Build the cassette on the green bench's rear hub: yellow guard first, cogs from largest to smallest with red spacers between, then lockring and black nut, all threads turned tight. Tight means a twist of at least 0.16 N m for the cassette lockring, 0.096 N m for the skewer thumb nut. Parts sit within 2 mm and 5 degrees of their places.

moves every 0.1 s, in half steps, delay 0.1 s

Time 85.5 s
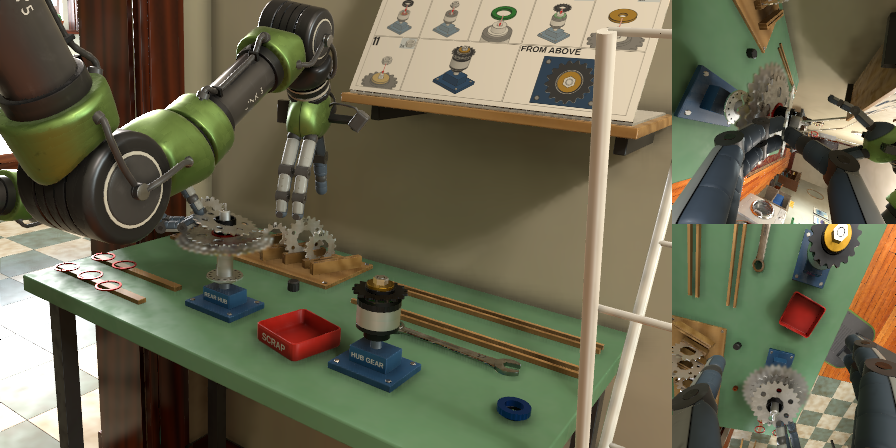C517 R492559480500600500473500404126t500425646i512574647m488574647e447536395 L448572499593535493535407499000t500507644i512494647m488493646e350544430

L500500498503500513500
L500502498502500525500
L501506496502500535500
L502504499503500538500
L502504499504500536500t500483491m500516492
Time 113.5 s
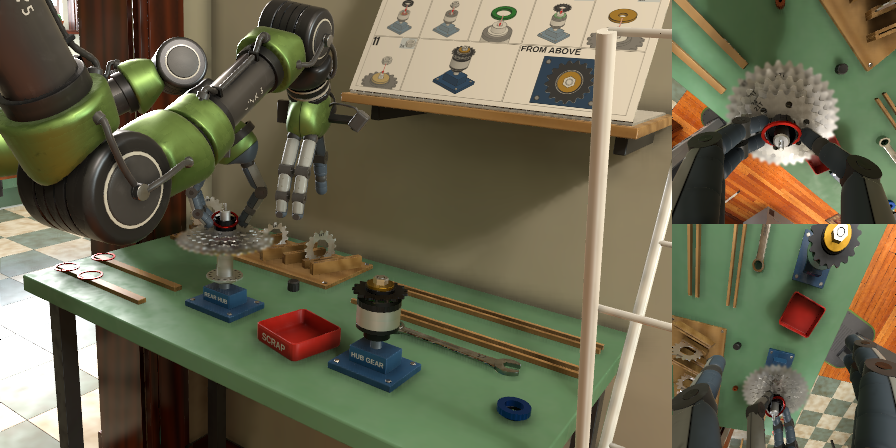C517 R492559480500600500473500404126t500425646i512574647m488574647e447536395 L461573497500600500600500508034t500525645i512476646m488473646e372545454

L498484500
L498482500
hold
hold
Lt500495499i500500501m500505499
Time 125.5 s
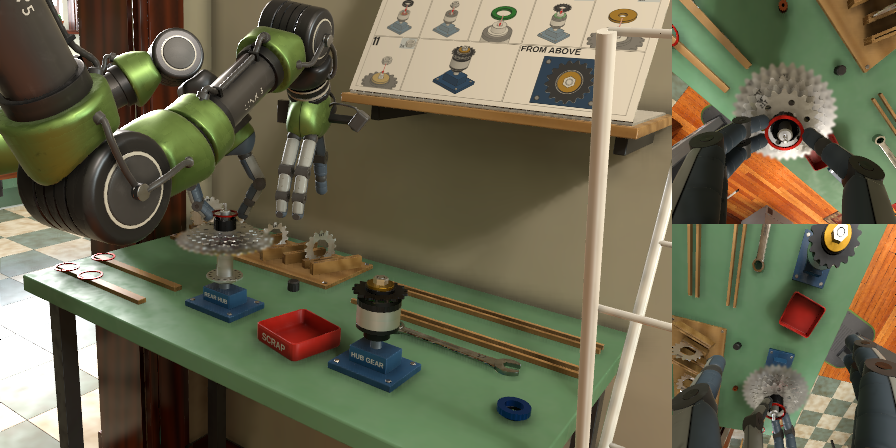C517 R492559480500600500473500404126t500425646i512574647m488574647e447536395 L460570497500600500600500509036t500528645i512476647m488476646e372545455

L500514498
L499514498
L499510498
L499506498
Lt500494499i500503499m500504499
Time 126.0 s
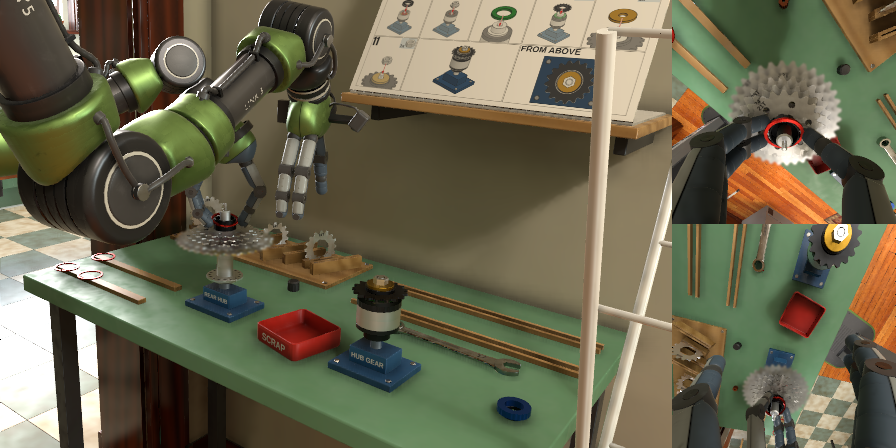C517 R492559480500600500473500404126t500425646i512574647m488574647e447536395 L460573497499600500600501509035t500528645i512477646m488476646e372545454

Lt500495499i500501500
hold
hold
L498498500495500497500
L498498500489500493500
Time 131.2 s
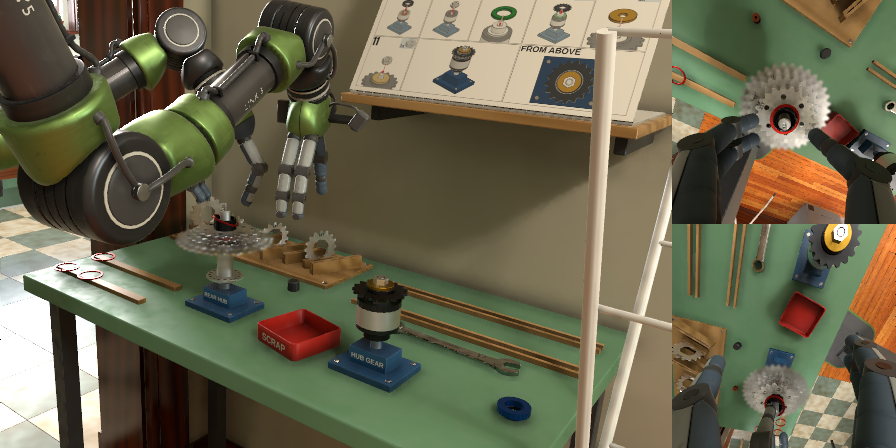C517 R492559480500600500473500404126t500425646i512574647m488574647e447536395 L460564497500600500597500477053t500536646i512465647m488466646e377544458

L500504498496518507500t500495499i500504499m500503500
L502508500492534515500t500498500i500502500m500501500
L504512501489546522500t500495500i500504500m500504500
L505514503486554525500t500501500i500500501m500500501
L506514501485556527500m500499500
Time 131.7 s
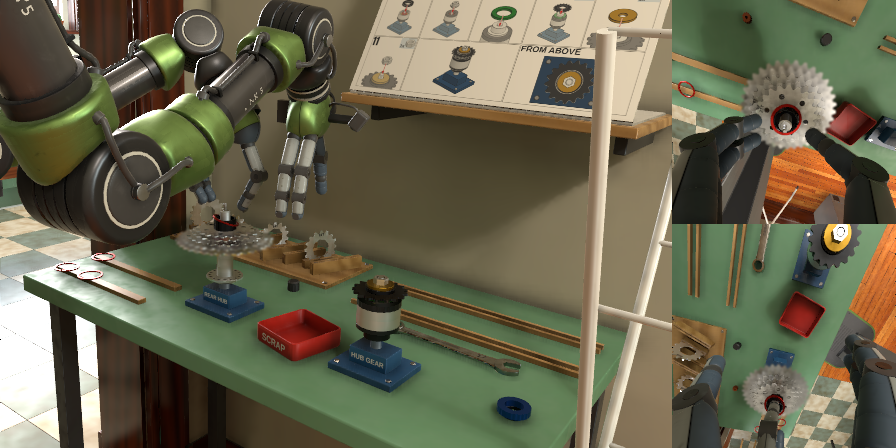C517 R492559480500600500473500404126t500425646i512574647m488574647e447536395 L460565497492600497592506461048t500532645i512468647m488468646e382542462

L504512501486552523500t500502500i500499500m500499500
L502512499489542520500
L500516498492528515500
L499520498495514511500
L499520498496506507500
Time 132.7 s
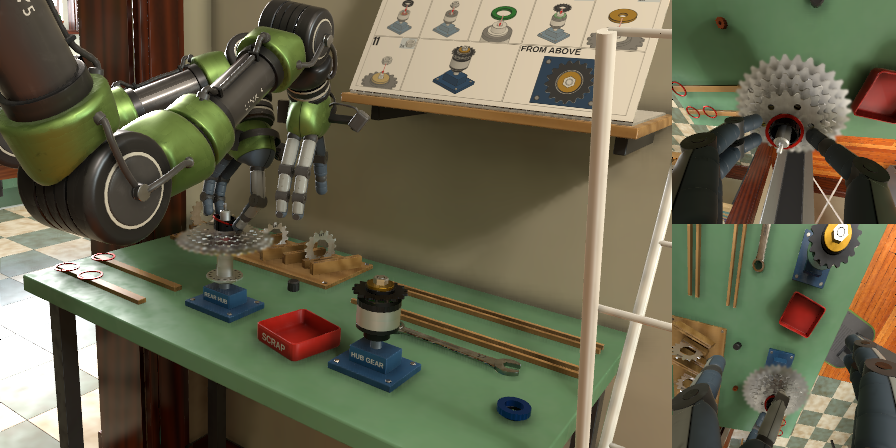C517 R492559480500600500473500404126t500425646i512574647m488574647e447536395 L461572498470595493569516429046t500532645i512469647m488469647e394537469

Lt500495500i500505500m500505500
Lt500500501i500505500m500505500
Lt500501500i500505500m500505500
Lt500499500i500501500m500501500
Lt500494499i500502499m500502499
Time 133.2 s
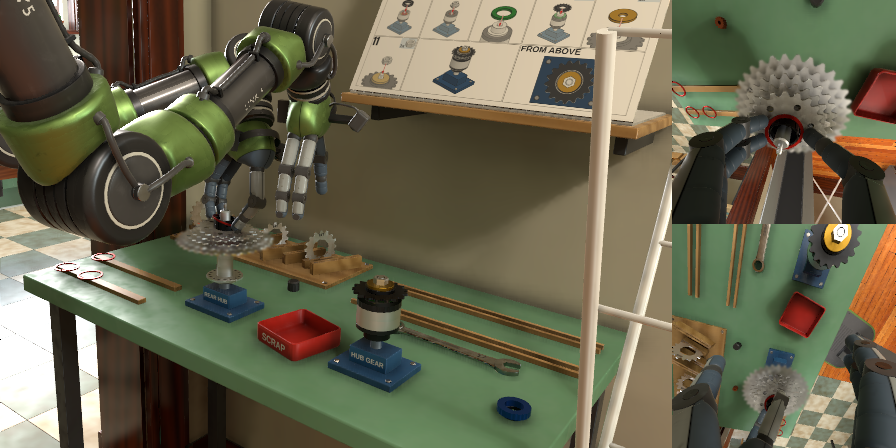C517 R492559480500600500473500404126t500425646i512574647m488574647e447536395 L461572498470595492569516429038t500530646i512475647m488475647e394537469

Lt500491498i500504499m500504499
hold
Li500505499m500505499
L496496499503496495500
L494494499506492485500
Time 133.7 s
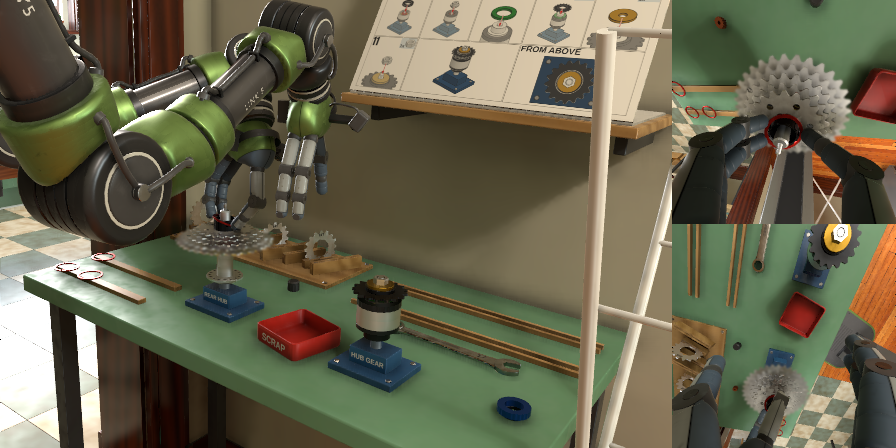C517 R492559480500600500473500404126t500425646i512574647m488574647e447536395 L461572498471595493569516429035t500527645i512475647m488475647e394537469

L490490498509486469500
L489488495514478458500t500497500m500504499
L489486493517470457500t500496499i500505499m500505499
L491486494515460463500t500495499
L495490497510450476500
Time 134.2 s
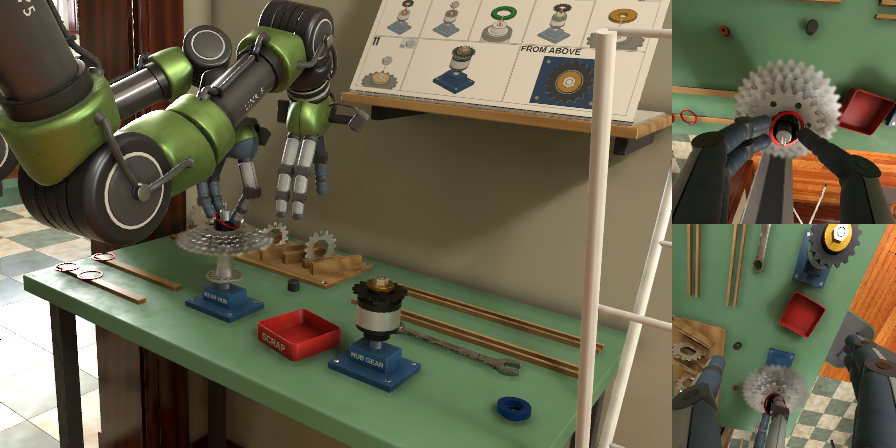C517 R492559480500600500473500404126t500425646i512574647m488574647e447536395 L460570497495600499581503441026t500523644i512479646m488480646e383542463

L499496498505440489500t500497500i500504500m500503500
L500500498503436497500t500497500i500503500
L500500498502442499500t500497500i500503500m500503500
L499500496500462498500t500497499i500504499m500503499
L499498496t500497500m500504499
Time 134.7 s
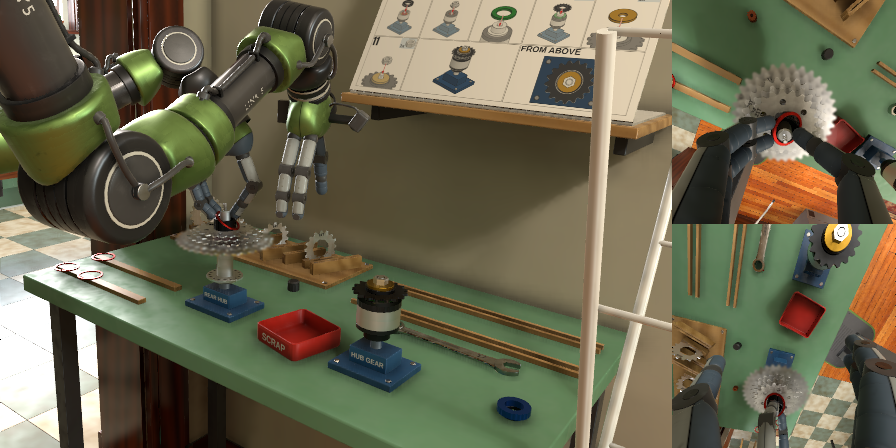C517 R492559481500600500473500404126t500425646i512574647m488574647e447536395 L460570497502600502598498480018t500518644i512482646m488482646e373545456

L499498496500496500500i500504499
Lt500498500
Lt500497499i500504499
Lm500503500
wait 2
Lm500504499
hold
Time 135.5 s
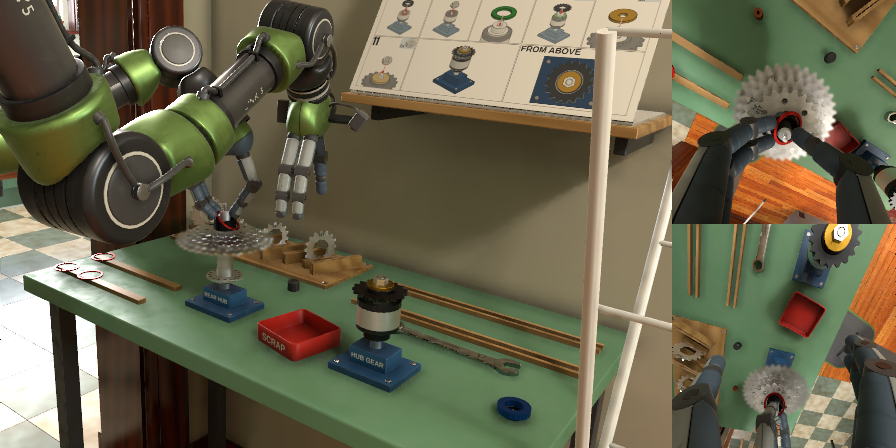C517 R492559480500600500473500404126t500425646i512574647m488574647e447536395 L460570497502600502599498484017t500517644i512483646m488483646e373545455

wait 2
Lt500499500i500502500m500502500
Lt500501500i500501500m500501500
Lt500502500i500499500m500498500
Lt500503500i500497500m500497500
Lt500504500i500496500m500496500
Lt500508501i500491500m500491500
Lt500513501i500487500m500487500
L498498500
Lt500508500m500493500
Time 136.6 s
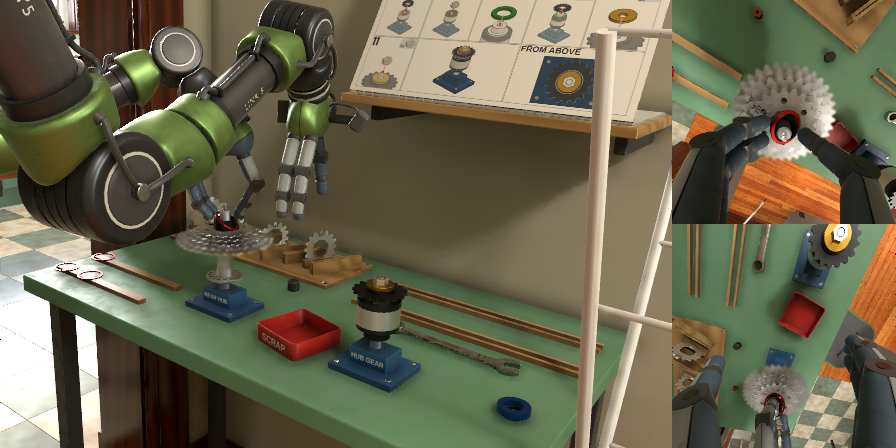C517 R492559480500600500473500404126t500425646i512574647m488574647e447536395 L460570497502600502599498484030t500524645i512476646m488477646e373545455

Lt500504500
Lm500498500
hold
L499494498t500507500i500493500m500493500
L499486498500498500500
L499478498500492500500
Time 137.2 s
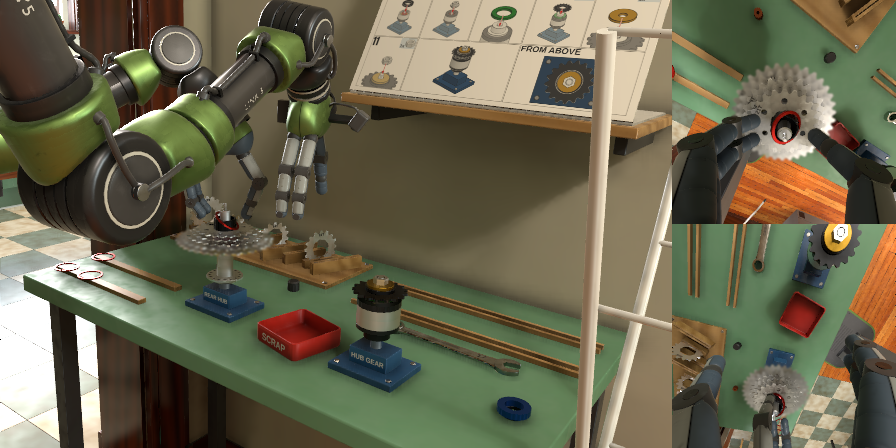C517 R492559480500600500473500404126t500425646i512574647m488574647e447536395 L460569497502600502599498484055t500537645i512465646m488464647e373545455

L500472498498482501500
L500474498495478503500
L502478499495480503500
hold
L500492498500494502500
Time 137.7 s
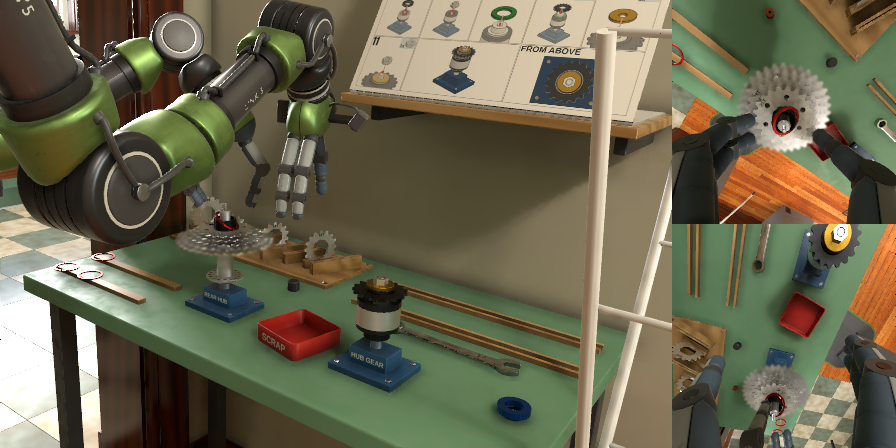C517 R492559480500600500473500404126t500425646i512574647m488574647e447536395 L460564497501600500600499496062t500540645i512461646m488461646e375544456

hold
hold
hold
L499500498502508499500t500496500i500504500m500504500
L499502498503516497500t500497500i500502500m500502500
L497504497508532494500i500503500m500503500
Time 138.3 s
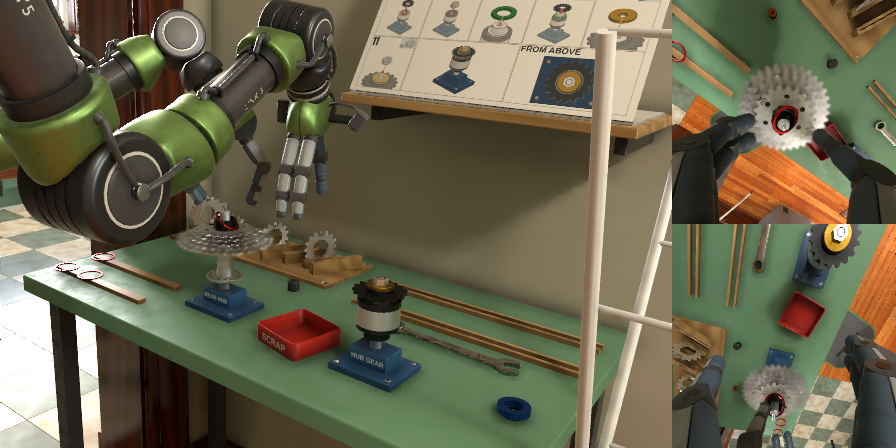C517 R492559480500600500473500404126t500425646i512574647m488574647e447536395 L460564497500600500600500498062t500540645i512461646m488461646e375544457

L495504497510546492500t500497500i500502500m500502500
L495506497513556491500t500494500i500505500m500505500
L495506497513560491500t500499500i500501500m500501500
L497506497513562491500
L497506497513564491500
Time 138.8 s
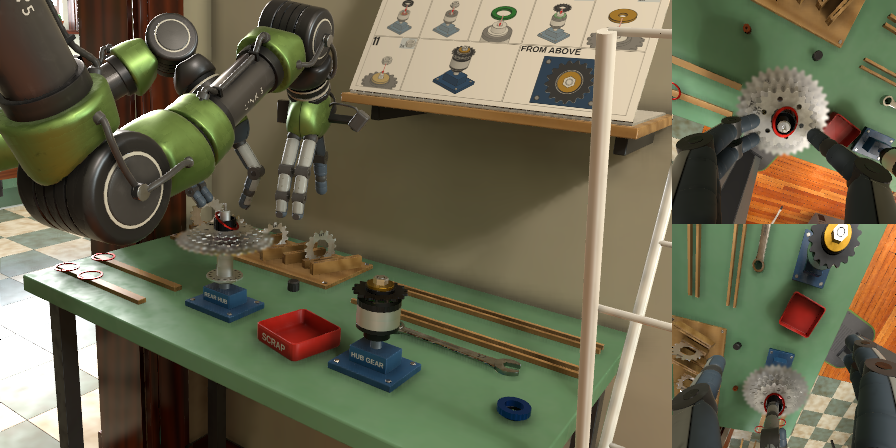C517 R492559480500600500473500404126t500425646i512574647m488574647e447536395 L460565497507600507593496464051t500534645i512466646m488466647e373545456

L497506497513564489500
L495506497513562489500
L495506497513562489500
L495506497513562491500
L496506499514564491500
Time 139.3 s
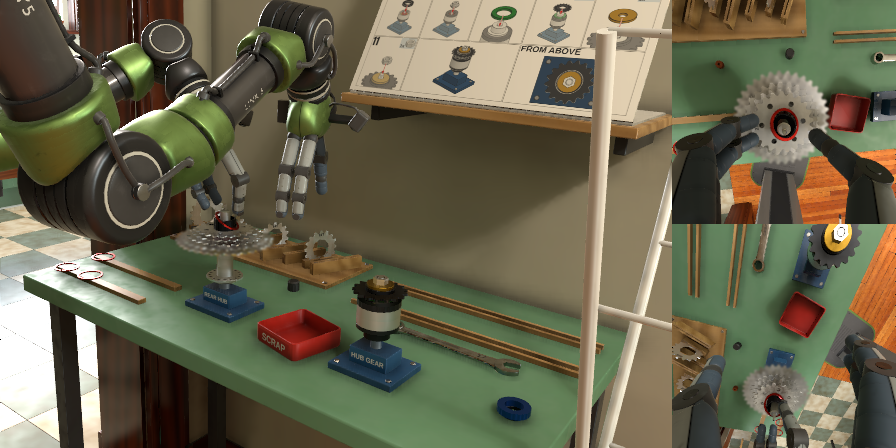C517 R492559480500600500473500404126t500425646i512574647m488574647e447536395 L459567497517598511570496429054t500536645i512465646m488465647e372545456

L496506499514562491500
L499510498512556493500
L499512498509546498500
L499518498504530507500
L500522498503514515500
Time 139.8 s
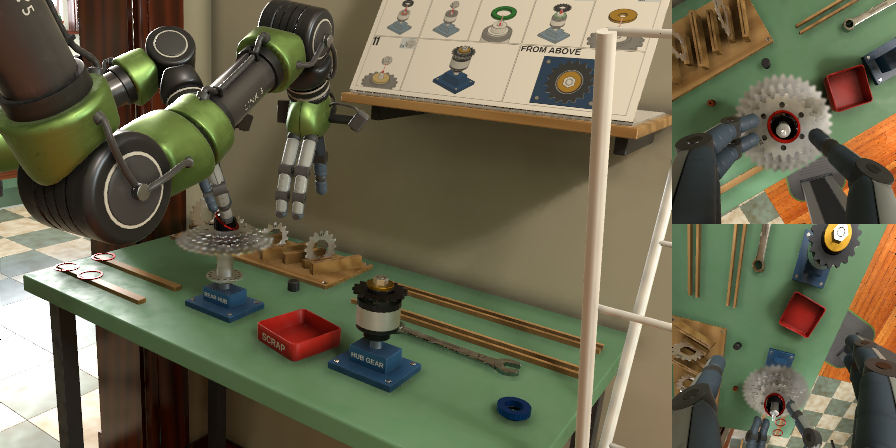C517 R492559480500600500473500404126t500425646i512574647m488574647e447536395 L459569497529595510528501404054t500536645i512465646m488465647e374544458

L500522498500504516500
L500516498501500513500t500496500i500504500m500504500
L499510498t500489500i500511500m500511500
Lt500497500i500502500m500503500
Lt500494499i500505499m500505499
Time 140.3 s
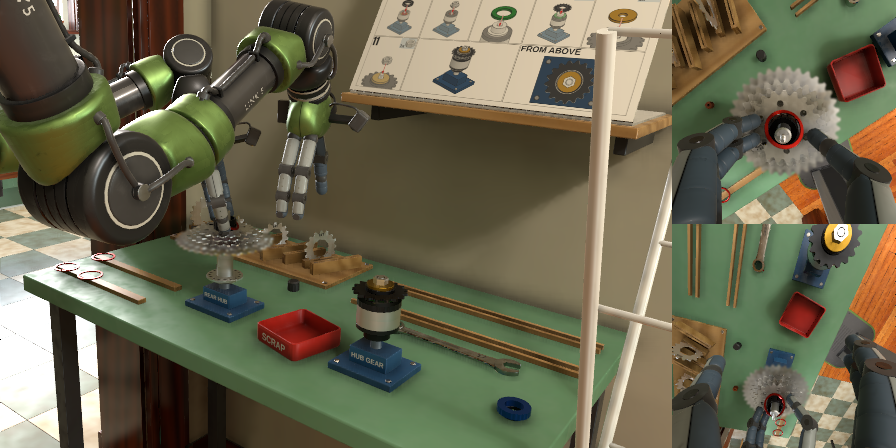C517 R492559480500600500473500404126t500425646i512574647m488574647e447536395 L459573497520597509522504403047t500532645i512469646m488468647e377544460

L499500498t500494499i500505499m500506499
L499496498
L500490498499500496500
L498482500500500492500t500495499i500506499m500503499
L496476499499500485500t500497500i500505500m500501500
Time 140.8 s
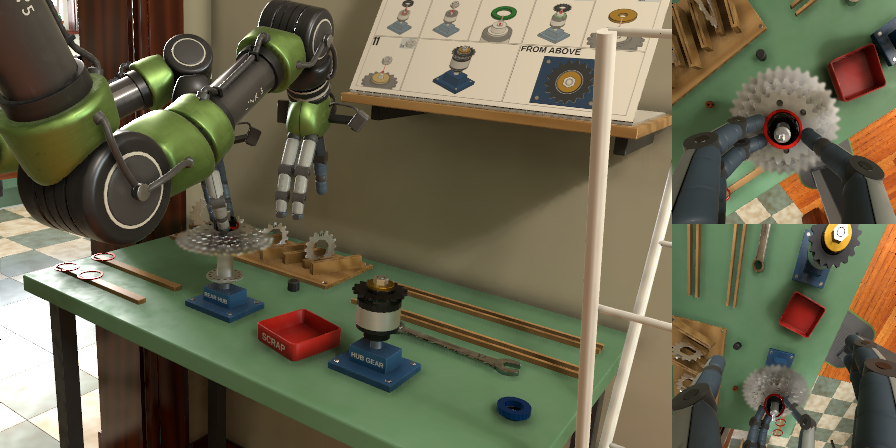C517 R492559480500600500473500404126t500425646i512574647m488574647e447536395 L459573497520597509522504403036t500527645i512472646m488476646e377544460

L496476499500500484500t500499500i500504500m500499501
L497480497500502484500
L499486498
Lt500497500m500501500
hold
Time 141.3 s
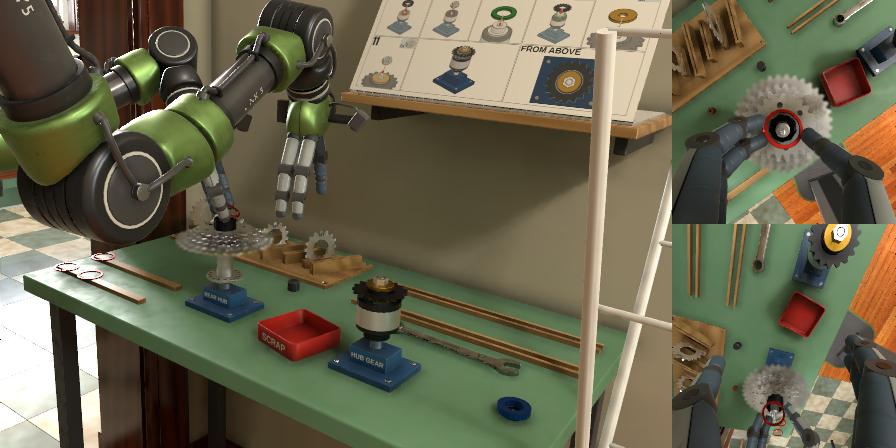C517 R492559480500600500473500404126t500425646i512574647m488574647e447536395 L459568497531595509521502402037t500527645i512472647m488475646e374544459

hold
hold
L499492498500492500500
L499484496500480500500
L499470494500464500500
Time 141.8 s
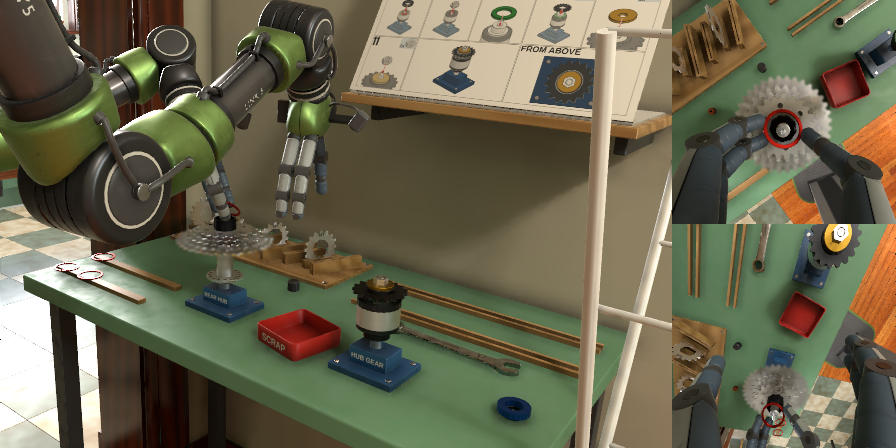C517 R492559480500600500473500404126t500425646i512574647m488574647e447536395 L459568497531595509524502403036t500527645i512472647m488476646e374544458

L499460496500450500500
L498458510500440498500
L493464531501436496500
L480478565501436494500
L471494596502438492500
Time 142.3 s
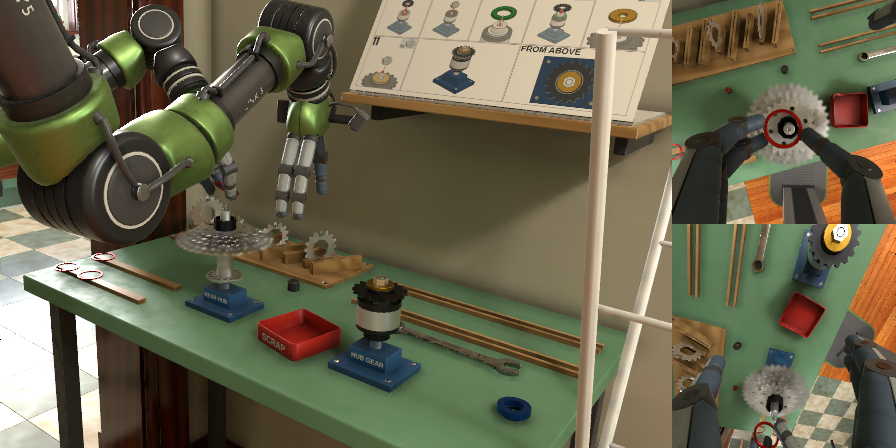C517 R492559480500600500473500404126t500425646i512574647m488574647e447536395 L458560500526595520559501420036t500527645i512472647m488476646e371545456

L463510612502440492500
L456524613499440496500
L449546601496442499500t500497499i500505499
L444566587493446502500t500496499i500506499m500501500
L442586568492450506500t500495499
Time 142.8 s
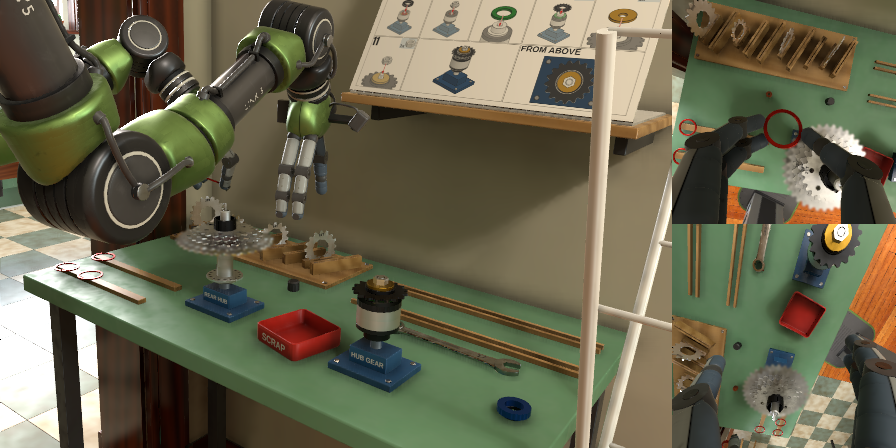C517 R492559481500600500473500404126t500425646i512574647m488574647e447536395 L449565523517594529589498454036t500527645i512472647m488476646e369545457

L440598552490454508500i500507498m500502499
L441606539489456510500t500494498i500508498m500502499
L443606532489460510500
L451598525491466510500m500502500
L460586519494472509500t500495499i500509498
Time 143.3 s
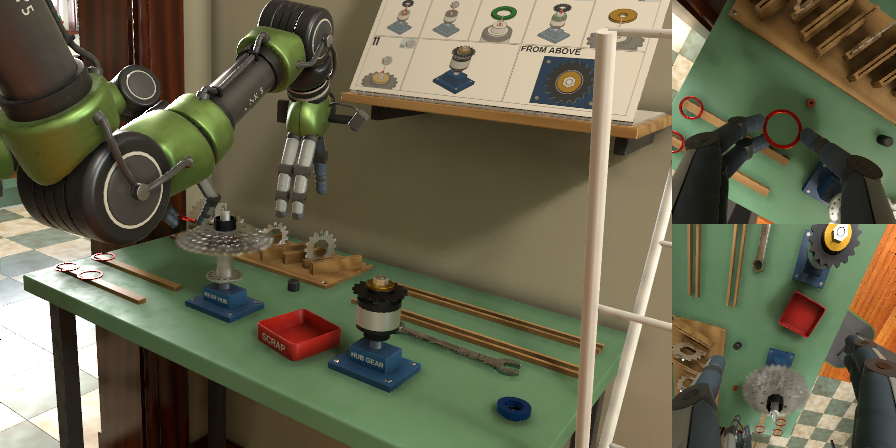C517 R492559480500600500473500404126t500425646i512574647m488574647e447536395 L436587534502597524599501485034t500526645i512472647m488478645e366546455

L472576512497482505500
L485568505
L494556501500496500500t500497500i500507499m500499500
L499542498t500498500i500506499m500497500
L499530498
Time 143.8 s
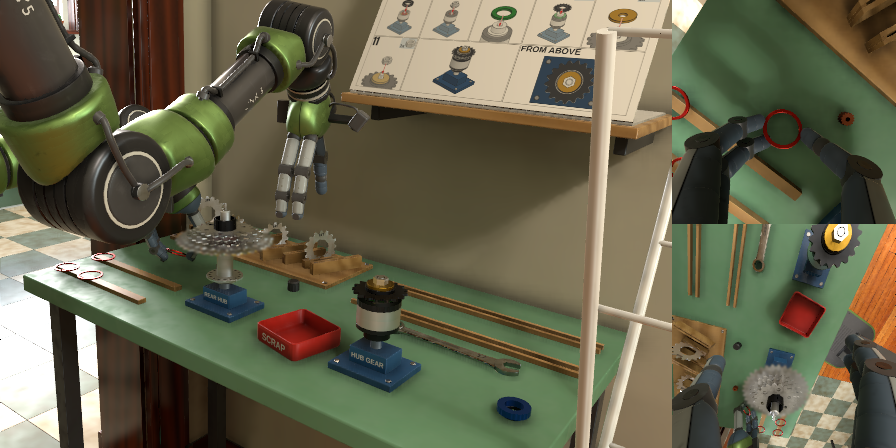C517 R492559480500600500473500404126t500425646i512574647m488574647e447536395 L432603536497598521600504496034t500526645i512472647m488479646e365546455

L499520498i500504499m500499500
L499510498t500499500i500501500m500501500
L500504498t500501500i500499500
Lt500502500i500498500m500499500
Lt500504500i500497500m500497500
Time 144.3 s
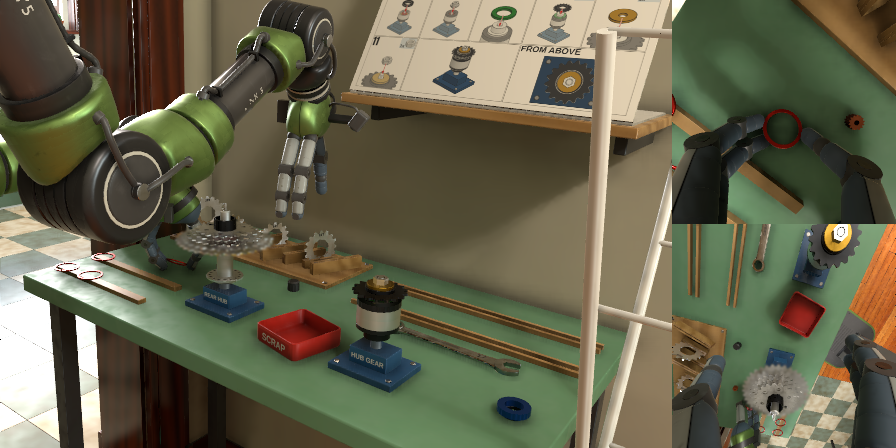C517 R492559480500600500473500404126t500425646i512574647m488574647e447536395 L432606536497598521600504496035t500527645i512470647m488478646e365546455

Lt500505500i500496500m500495500
Lt500510500i500493499m500489500
L499500498t500511501i500497500m500490501
Lt500511501
Lt500508500
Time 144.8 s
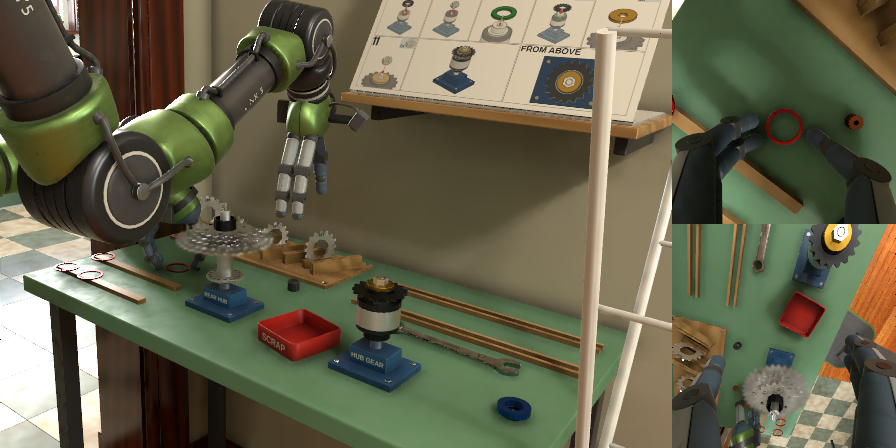C517 R492559480500600500473500404126t500425646i512574647m488574647e447536395 L432606536497598521600504496052t500535645i512465647m488468646e365546455

L499498498m500498500
L499490498
L500476498t500499500
L500460498t500497500i500502500m500501500
L500450498t500493500i500505499m500504500
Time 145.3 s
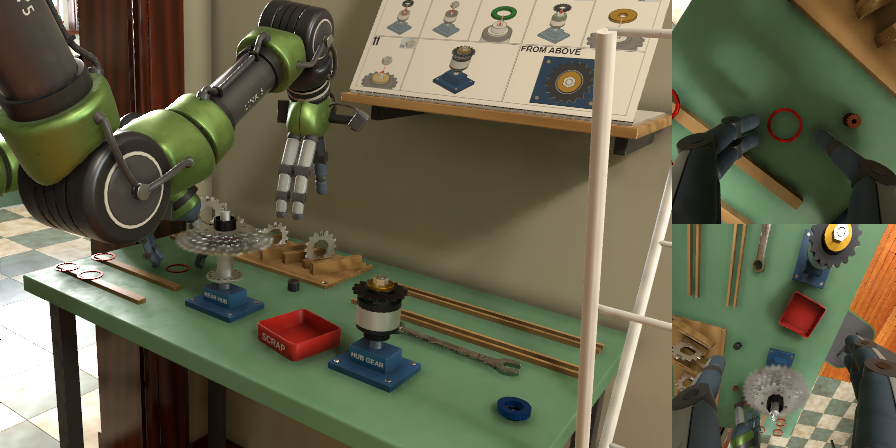C517 R492559481500600500473500404126t500425646i512574647m488574647e447536395 L432604536497598521600504496058t500541645i512465647m488465646e365546455

L499454498t500499500i500500499m500500501
L499464498t500498500i500498500m500499500
L498478500m500498500
hold
Lm500499500
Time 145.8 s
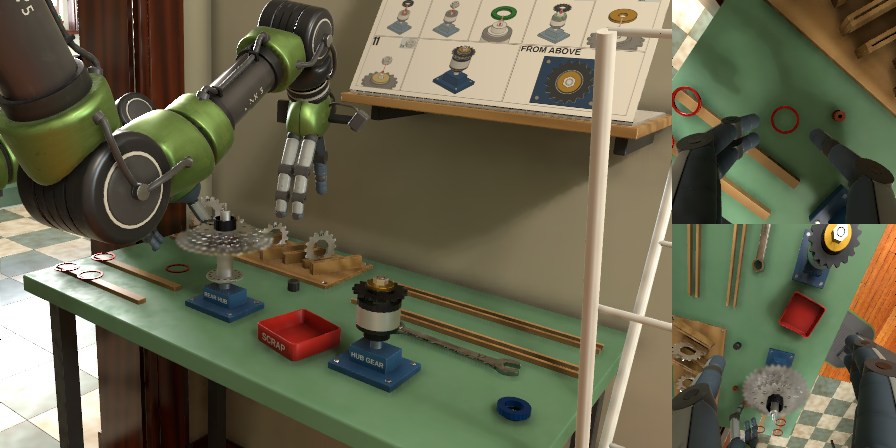C517 R492559480500600500473500404126t500425646i512574647m488574647e447536395 L432596536497598521600504496054t500537645i512465647m488466647e365546455

hold
hold
L490498500498494500500t500498500i500502500m500502500
L477500503496488499500t500495499i500504499m500505499
L451502507492474498500t500499500i500501500m500502500
L427504511489462495500m500499500
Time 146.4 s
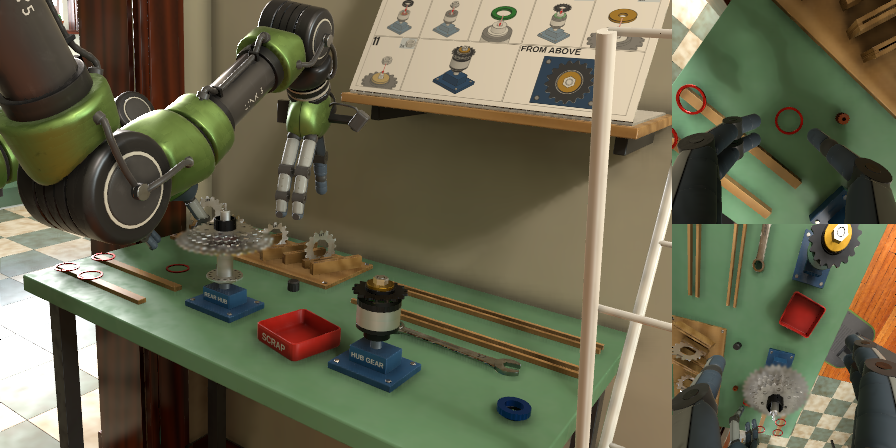C517 R492559480500600500473500404126t500425646i512574647m488574647e447536395 L430596537497598520600504499051t500535645i512467646m488467647e365546455

L408504517487452495500m500498500
L397504518485446492500
L395504518485442492500
L399506517485444492500
L412506514487450493500
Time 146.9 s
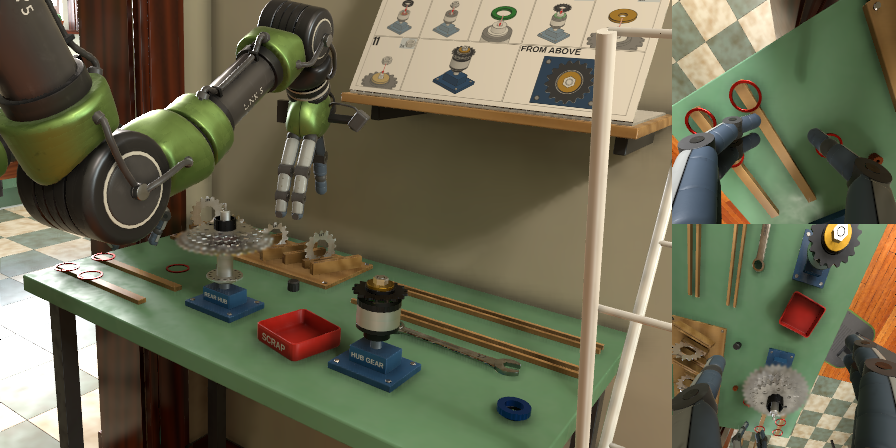C517 R492559480500600500473500404126t500425646i512574647m488574647e447536395 L409598540497600507593500537051t500535645i512467647m488466646e361546450

L429504512489460495500
L449502508493472496500
L466500504494482499500
L481498502498490500500
hold
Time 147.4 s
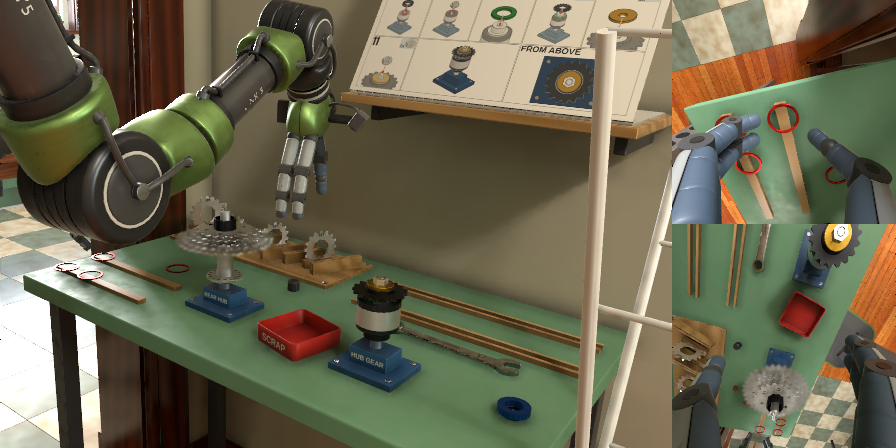C517 R492559481500600500473500404126t500425646i512574647m488574647e447536395 L397599542500600500581500559051t500535645i512467647m488466646e360546448

L499498498
hold
hold
hold
L499504498500494500500
L499510498500486500500
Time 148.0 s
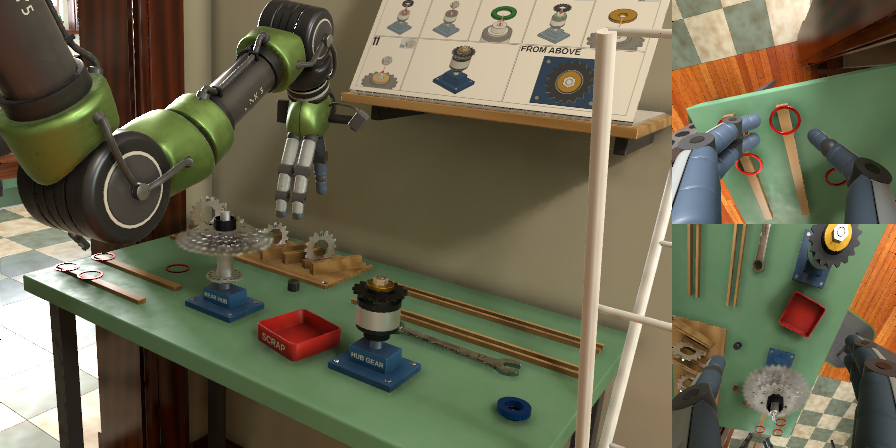C517 R492559481500600500473500404126t500425646i512574647m488574647e447536395 L396599542500600500580500560051t500535645i512467647m488466646e360546448

L499520498500478498500
L500526498500474498500
L500528498500478500500
L499526498500484500500
L498520500
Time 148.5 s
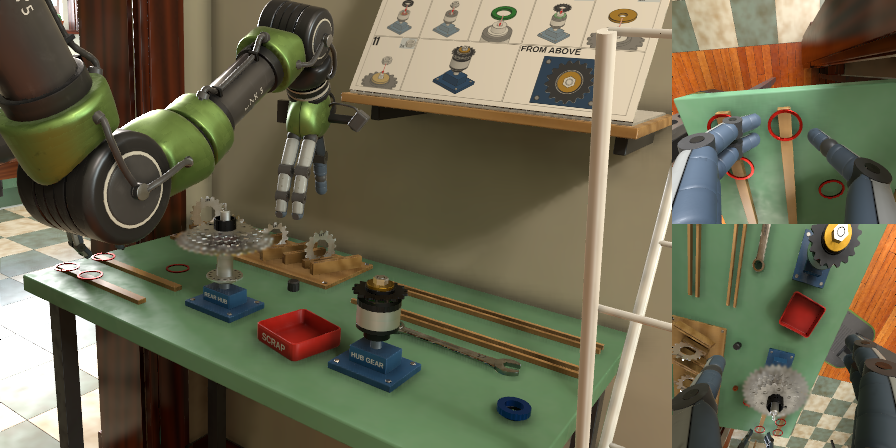C517 R492559480500600500473500404126t500425646i512574647m488574647e447536395 L396603542500600499571500570051t500535645i512467647m488466646e360546447

L499516498
hold
L500504498
hold
Lt500495500i500505500m500505500
hold
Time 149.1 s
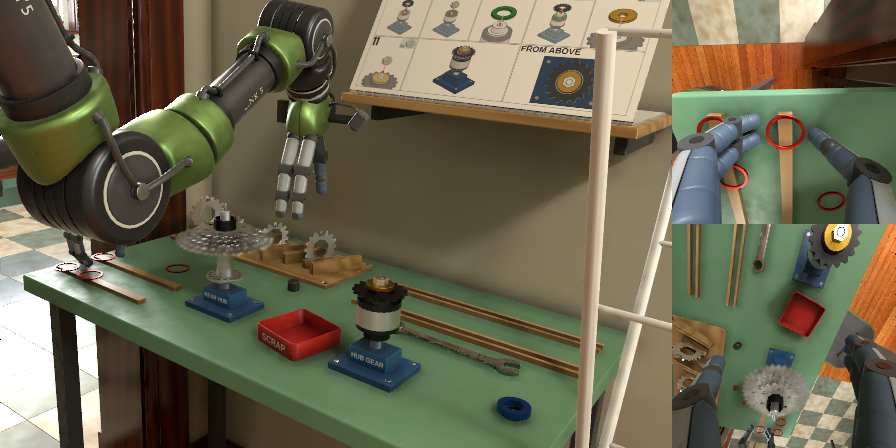C517 R492559480500600500473500404126t500425646i512574647m488574647e447536395 L396607543500600500568500573051t500535645i512466646m488466646e359546447

hold
Lt500495500i500505500m500505500
Lt500495500i500505500m500505500
L499500498i500505500
Lt500501500i500505500m500500501
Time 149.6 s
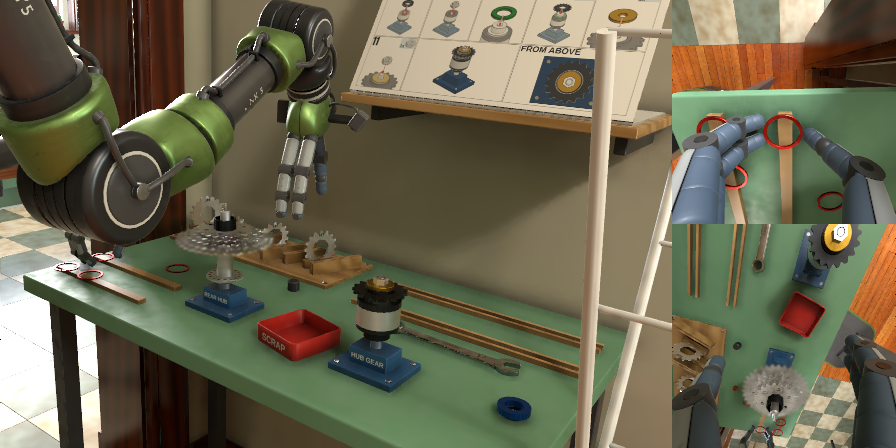C517 R492559480500600500473500404126t500425646i512574647m488574647e447536395 L396607543500600500568500573039t500528645i512471647m488473646e360546447

Lt500501500i500505500m500499500
Lt500497500i500501500m500502500
Lt500493498i500502499m500504499
Lt500491498i500503499m500505499
Li500504499m500505499
